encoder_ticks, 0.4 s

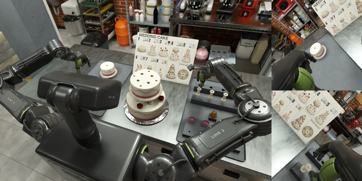R joints 116 46 -120 81 98 -47 18, 619 -272 170, 1 -1 -100, 96 27 1, 35, tips 15 22 124, 23 72 125, 6 71 125, -10 40 66, -21 39 60. L joints 142 78 -120 116 86 -75 38, 438 354 245, -1 -1 -100, -100 0 1, 57, tips 15 2 124, 15 -96 126, 6 -44 74, -10 -40 66, -22 -39 59. Torso joints 444. Base. Camera -148 -251 826, 64 32 -70, 38 -92 -7
3368,2573,682,2964,3165,1518,2249,35,15,22,124,23,72,125,6,71,125,-10,40,66,-21,39,60,3669,2937,678,3371,3030,1193,2481,57,15,2,124,15,-96,126,6,-44,74,-10,-40,66,-22,-39,59,444,0,0,2048

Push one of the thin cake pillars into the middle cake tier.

3313,2577,674,2971,3121,1572,2273,30,15,26,124,23,68,125,6,67,125,-10,40,66,-21,39,59,3669,2937,678,3371,3030,1193,2481,57,16,2,124,15,-96,126,6,-44,74,-10,-40,66,-21,-39,59,444,0,0,2048
